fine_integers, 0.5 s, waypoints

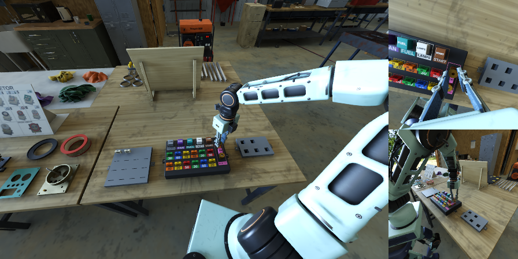R 392 148 106, 0 0 -100, 81 -59 0, 26. Base. Camera -7 159 655, 61 20 -77, 31 -95 0
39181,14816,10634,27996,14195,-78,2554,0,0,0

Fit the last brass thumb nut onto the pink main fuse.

39140,14790,10062,27998,14193,-78,2,-26,-12,0
